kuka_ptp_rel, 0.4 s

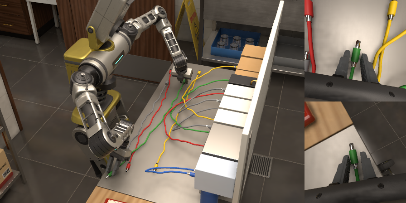R joints 74 48 -131 133 -124 95 24, 179 -302 17, -16 -55 -82, -96 27 0, 23. L joints 65 83 -108 119 45 -74 142, 273 457 16, -1 43 -91, 100 1 0, 23. Torso joints 450. Base. Camera 812 -1283 1297, -31 72 -62, 93 36 -4

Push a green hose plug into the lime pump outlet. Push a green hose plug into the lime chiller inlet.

R: PTP_REL {A1 -0.02, A2 0.01, A3 -0.12, A4 0.06, A5 -0.12, A6 -0.03, A7 0.10}
R: GRIP(0.4)
L: PTP_REL {A1 0.09, A2 0.43, A3 0.13, A4 0.09, A5 0.33, A6 0.49, A7 -0.44}
L: GRIP(0.4)
